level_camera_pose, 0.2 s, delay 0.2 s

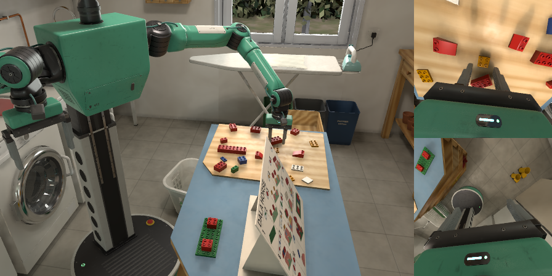R -385 427 672, 0 100 0, -71 0 -71, 110. L 298 780 1305, 0 100 1, -98 0 18, 49. Base. Camera 840, -1 50 86, 100 2 0
R404607418500600500429500429110 L574695576500600501402500518049 B500500500

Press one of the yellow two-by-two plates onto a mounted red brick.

L574697576500600501402499518049
